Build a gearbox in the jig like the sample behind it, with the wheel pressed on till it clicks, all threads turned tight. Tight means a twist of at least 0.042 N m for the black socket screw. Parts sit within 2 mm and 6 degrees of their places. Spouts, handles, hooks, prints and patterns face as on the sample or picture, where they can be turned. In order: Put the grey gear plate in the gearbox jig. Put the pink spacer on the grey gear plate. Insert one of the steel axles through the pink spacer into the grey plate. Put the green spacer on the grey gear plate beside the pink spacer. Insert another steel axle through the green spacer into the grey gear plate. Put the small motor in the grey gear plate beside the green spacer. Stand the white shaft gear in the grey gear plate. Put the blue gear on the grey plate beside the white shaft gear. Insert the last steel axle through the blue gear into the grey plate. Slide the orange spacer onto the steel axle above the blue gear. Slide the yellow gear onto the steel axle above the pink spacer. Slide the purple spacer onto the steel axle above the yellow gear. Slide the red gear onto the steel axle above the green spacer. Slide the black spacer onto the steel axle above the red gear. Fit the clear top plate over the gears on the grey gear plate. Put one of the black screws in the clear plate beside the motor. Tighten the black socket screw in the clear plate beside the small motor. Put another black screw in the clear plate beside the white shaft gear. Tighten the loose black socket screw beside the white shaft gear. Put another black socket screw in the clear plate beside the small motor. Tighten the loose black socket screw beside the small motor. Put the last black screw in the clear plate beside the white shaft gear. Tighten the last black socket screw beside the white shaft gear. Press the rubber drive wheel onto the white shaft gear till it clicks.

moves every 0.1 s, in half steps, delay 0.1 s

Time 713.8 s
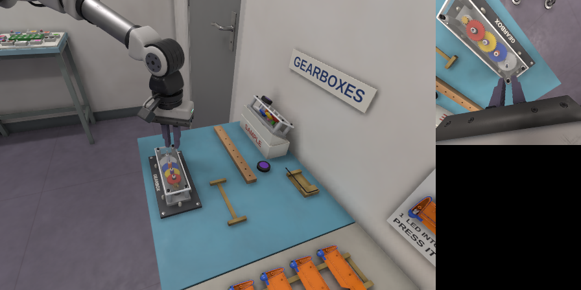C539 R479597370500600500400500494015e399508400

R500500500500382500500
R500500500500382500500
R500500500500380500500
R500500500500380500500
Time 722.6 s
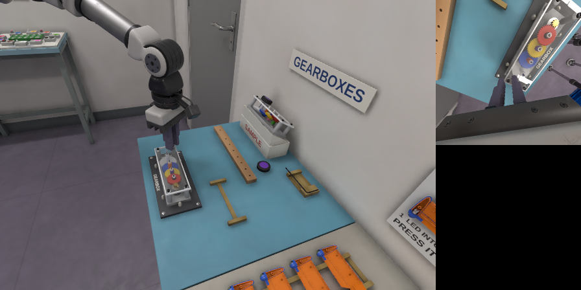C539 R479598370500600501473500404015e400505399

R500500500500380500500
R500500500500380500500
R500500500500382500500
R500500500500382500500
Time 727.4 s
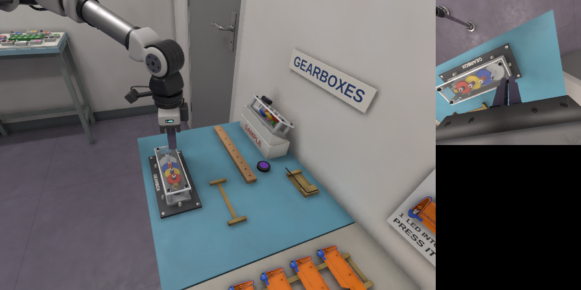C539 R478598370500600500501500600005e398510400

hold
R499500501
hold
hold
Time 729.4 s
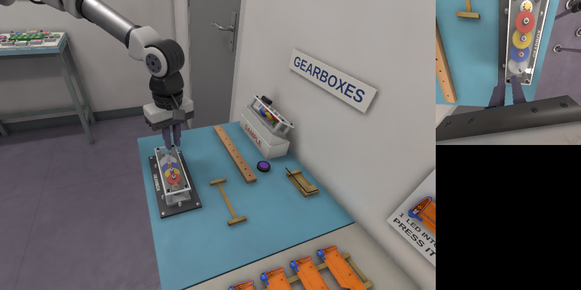C539 R479598370500600501436500423015e400506399

R500500500499382499500
R500500500500382500500
R500500500500382500500
R500500500500380500500
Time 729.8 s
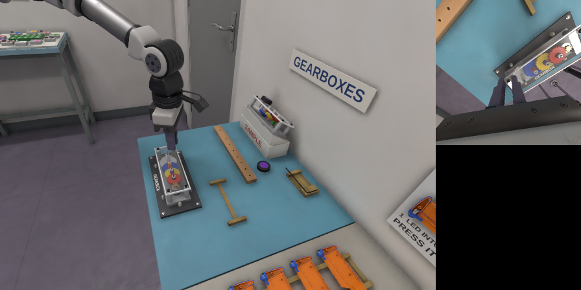C539 R479598370500600500514500401015e400504399

R500500500500380500500
R500500500500382500500
R500500500500382500500
R500500500500382500500
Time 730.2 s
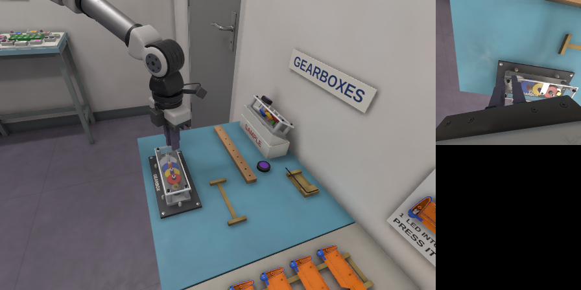C539 R479598370500600500582500443015e401502398

R500500500500382500500
R500500500500380500500
R499500499500380500500
R500500500500382500500
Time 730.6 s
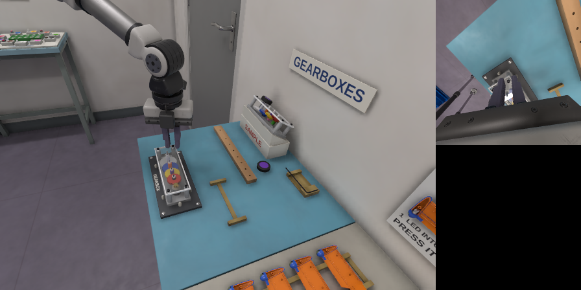C539 R479598370500600500597500523015e402499397

R500500500500390500500
R500500500500428500500
R500500500500470500500
R500500500
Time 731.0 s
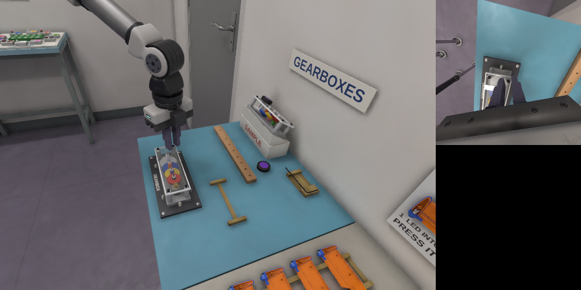C539 R479598370500600501565499576015e403497396

R500500500500500500485
hold
hold
hold
hold
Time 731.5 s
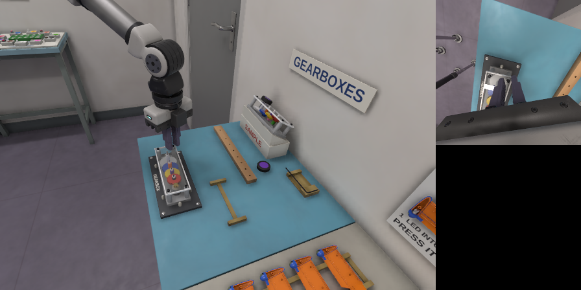C539 R479598370500600501565499576006e403497396

hold
R500500500500508500500
R500500500500546500500
R500500500500588500500
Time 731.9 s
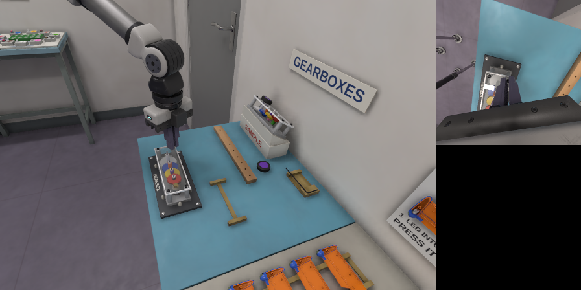C539 R479598370500600501568499573005e403498396

R500500500500612500500
R500500500500618500500
R500500500500620500500
R500500500500618500500
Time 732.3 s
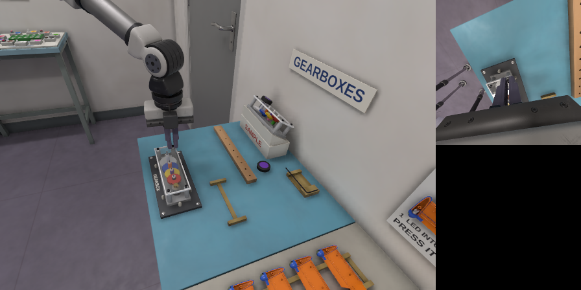C539 R479598370500600500600500505005e401501398

R500500500500618500500
R500500500500618500500
R500500500500620500500
R500500500500620500500
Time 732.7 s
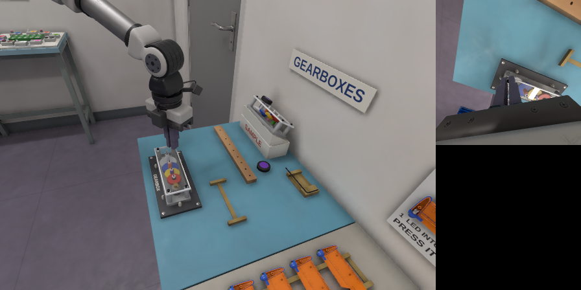C539 R479598370500600500571500429005e400503398

R500500500500618500500
R500500500500618500500
R500500500500618500500
R501500501500620500500
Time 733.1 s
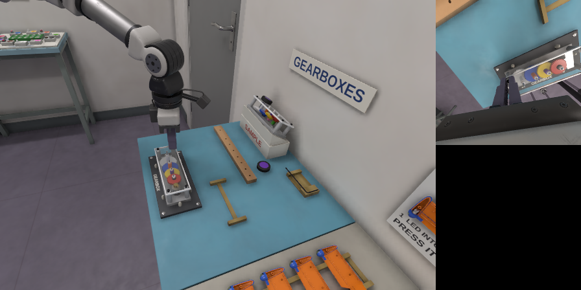C539 R479598370500600500496500400005e400505399

R501500501501620499500
R500500500501618499500
R500500500501618499500
R500500500500620500500
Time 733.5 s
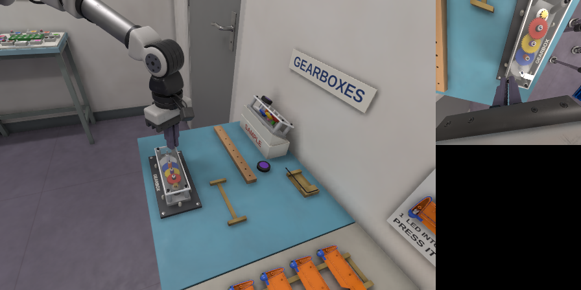C539 R479598370500600500423500436005e399507399

R500500500501620501500
R500500500500618500500
R500500500500618500500
R500500500500618500500
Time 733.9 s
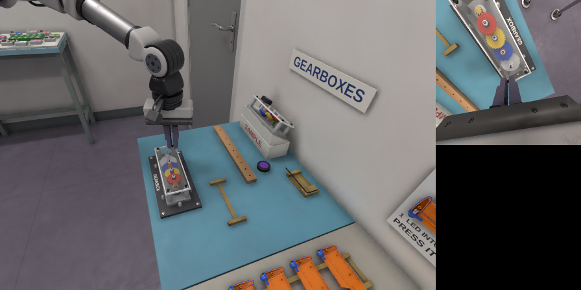C539 R479598370500600500401500514005e399509400

R500500500500620500500
R500500500500620500500
R500500500500618500500
R500500500500618500500
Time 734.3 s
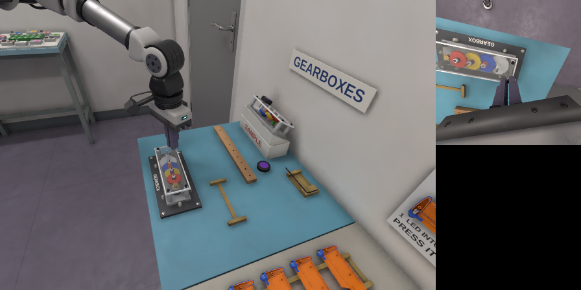C539 R479598370500600500444500583005e399510400

R501500499500618500500
R501500499500612500510
R500500500500574500500
hold
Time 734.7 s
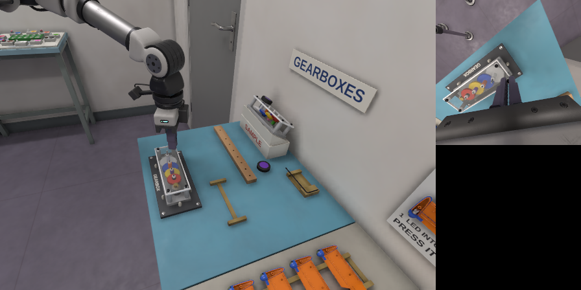C539 R479598370500600500518500598005e399511400

hold
hold
hold
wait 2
R500498500500454500500
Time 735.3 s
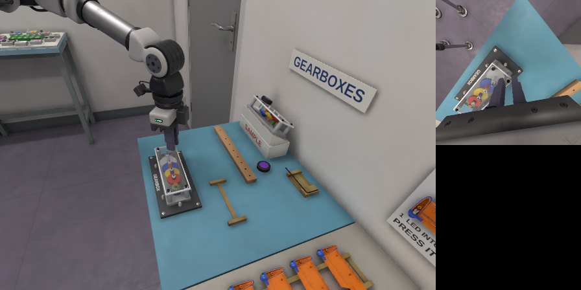C539 R479598370500600500524500597015e398511400

R500498500500408500500
R500498500500384500500
R500500500500382500500
R500500500500380500500
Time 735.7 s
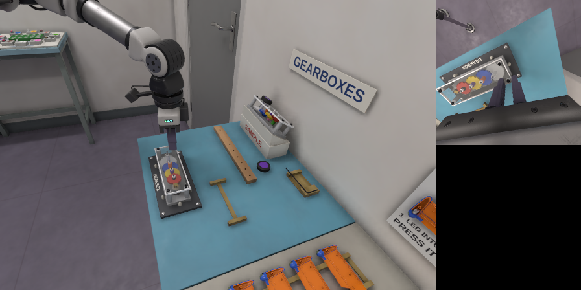C539 R479598370500600500464499593015e399510400

R500500500499380499500
R500500500499382499500
R500500500500382500500
R500500500500382500500
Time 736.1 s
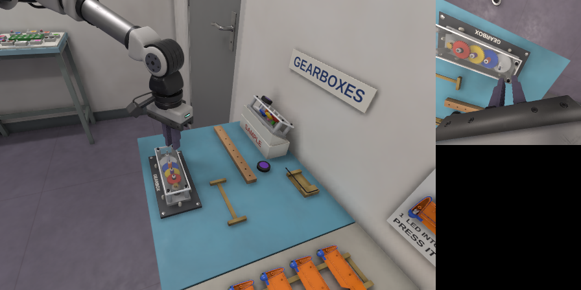C539 R479598370500600500407500536015e399508400

R500500500500380500500
R499500499500380500500
R500500500500382500500
R500500500500382500500
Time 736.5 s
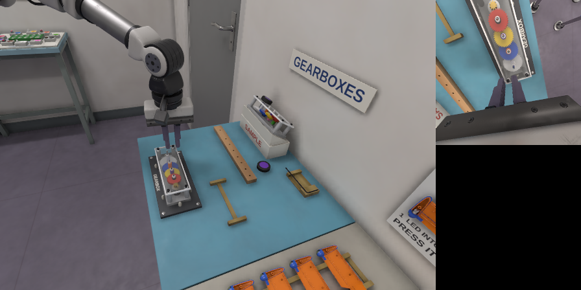C539 R479598370500600500411500455015e399507399

R500500500500382500500
R500500500500380500500
R500500500500380500500
R500500500500380500500
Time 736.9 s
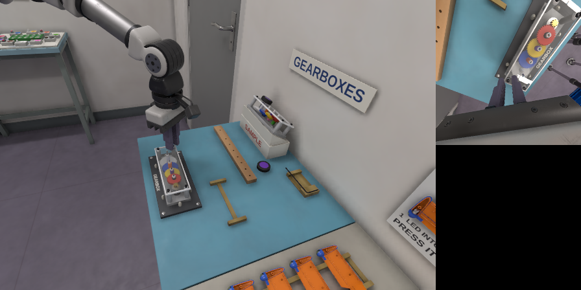C539 R479598370500600501473500404015e400505399

R501500499499382499500
R500500500500382500500
R500500500500382500500
R500500500500380500500
